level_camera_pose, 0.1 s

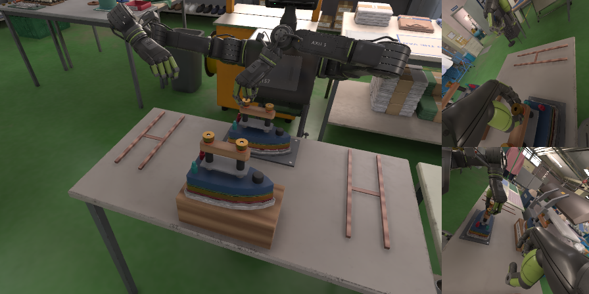R -169 414 835, 20 98 -4, 76 -18 -62, 20, tips 16 22 106, 17 71 107, 6 44 74, -10 41 66, -22 39 59. L 85 485 829, 1 100 0, 92 -1 40, 19, tips 15 -29 124, 24 -63 125, 5 -64 125, -10 -41 57, -21 -41 51. Base. Camera 667, 0 64 77, 100 0 0
R458604459520598496576482438020t500500500i500500500m500500500r500500500l500500500 L521621457501600500592499540019t500500500i500500500m500500500r500500500l500500500 B500500500

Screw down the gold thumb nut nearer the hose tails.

R458604459520598496576482438021m500500499 L521621457501600500600499496004t501482495i499508497m500506498r499499499l500499500
